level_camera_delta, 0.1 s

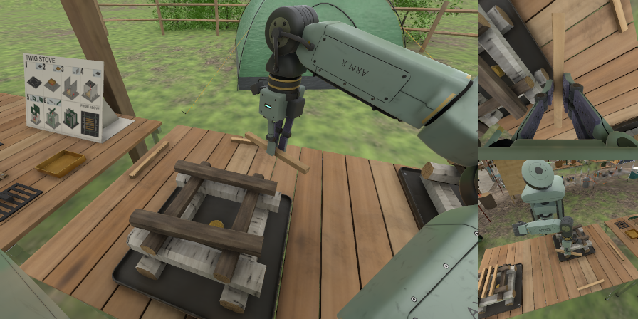R 89 296 406, 0 100 1, 75 0 66, 15. Base. Camera 458, 0 64 77, 100 0 0

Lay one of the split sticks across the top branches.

R486474480499519500485 B500500500
